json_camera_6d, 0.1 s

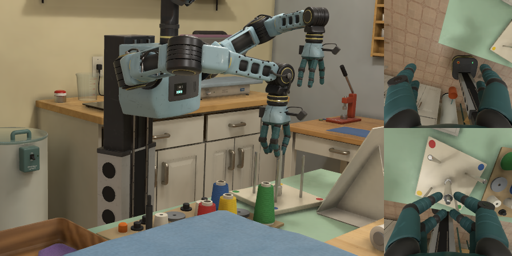R 239 65 1694, -3 98 19, -56 14 -82, 19, tips 18 -17 130, 19 18 131, -19 10 128, -19 -9 128. L 411 -159 2016, -3 98 19, -49 15 -86, 112, tips 19 66 131, 19 -66 131, -19 -66 131, -19 66 131. Base. Camera 524, 3 -98 -19
{"right": {"position": [0.239, 0.065, 1.694], "rotation": [0.826, 0.131, -0.548, -0.562, 0.135, -0.816], "gripper": 0.019, "thumb": [0.018, -0.017, 0.130], "index": [0.019, 0.018, 0.131], "middle": [-0.019, 0.010, 0.128], "ring": [-0.019, -0.009, 0.128]}, "left": {"position": [0.411, -0.159, 2.016], "rotation": [0.870, 0.122, -0.478, -0.492, 0.147, -0.858], "gripper": 0.112, "thumb": [0.019, 0.066, 0.131], "index": [0.019, -0.066, 0.131], "middle": [-0.019, -0.066, 0.131], "ring": [-0.019, 0.066, 0.131]}, "base": [0.000, 0.000, 0.000]}

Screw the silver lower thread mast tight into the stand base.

{"right": {"position": [0.238, 0.065, 1.694], "rotation": [0.836, 0.130, -0.533, -0.547, 0.137, -0.825], "gripper": 0.022, "thumb": [0.018, -0.018, 0.130], "index": [0.019, 0.019, 0.131], "middle": [-0.019, 0.017, 0.130], "ring": [-0.019, -0.018, 0.130]}, "left": {"position": [0.411, -0.159, 2.016], "rotation": [0.870, 0.121, -0.478, -0.492, 0.148, -0.858], "gripper": 0.112, "thumb": [0.019, 0.066, 0.131], "index": [0.019, -0.066, 0.131], "middle": [-0.019, -0.066, 0.131], "ring": [-0.019, 0.066, 0.131]}, "base": [0.000, 0.000, 0.000]}
